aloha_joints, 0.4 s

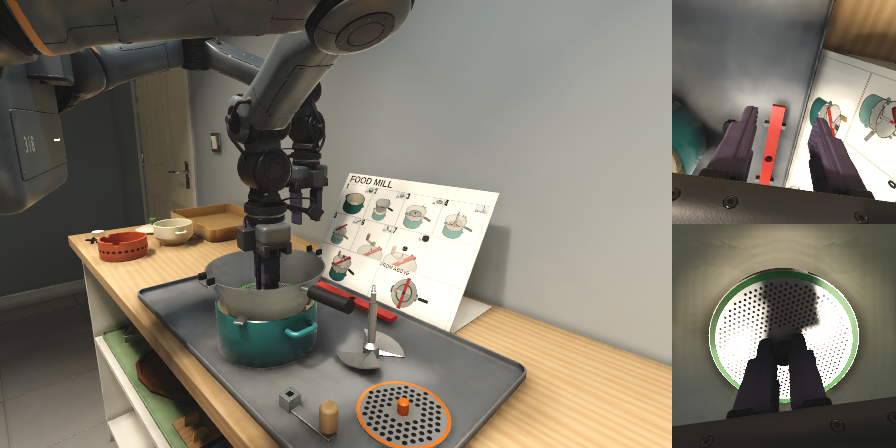R joints 102 4 -112 108 -66 5 5, 366 24 110, 0 0 -100, 13 -99 0, 15. L joints 116 33 -128 97 -65 19 78, 523 236 178, 0 0 -100, 95 30 0, 46. Torso joints 566. Base. Camera 203 -573 381, 43 87 -24, 90 -44 2
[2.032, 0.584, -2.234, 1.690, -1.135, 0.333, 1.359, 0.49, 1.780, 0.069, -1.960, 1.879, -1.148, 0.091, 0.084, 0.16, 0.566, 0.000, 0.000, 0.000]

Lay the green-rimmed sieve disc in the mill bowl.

[2.031, 0.583, -2.234, 1.689, -1.134, 0.332, 1.359, 0.49, 1.743, 0.049, -2.008, 1.850, -1.108, 0.052, 0.071, 0.34, 0.567, 0.000, 0.000, 0.000]
